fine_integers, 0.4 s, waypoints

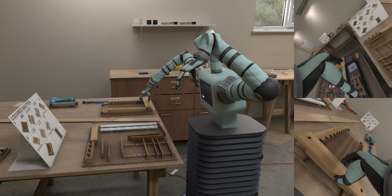R 404 -540 860, -10 3 -99, 100 2 -10, 31, tips 14 17 104, 20 61 105, 5 61 105. L 342 373 1200, 0 0 -100, -94 -34 1, 81, tips 13 10 103, 18 -89 104, 3 -90 105. Base. Camera 643 1359 1441, -12 -95 -28, -99 13 0
40419,-54018,86014,-21342,-21769,657,3148,1356,1666,10441,1993,6084,10508,506,6062,10529,34235,37303,120029,25662,-18038,-36,8060,1273,1033,10331,1781,-8906,10425,342,-8955,10524,0,0,0

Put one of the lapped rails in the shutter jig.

40390,-53930,85474,-21746,-22228,-358,1663,1356,4142,9744,1875,4918,10207,531,4816,10123,34186,37299,120047,25657,-18036,-36,8060,1270,1032,10331,1782,-8906,10425,341,-8955,10524,6,-15,-2
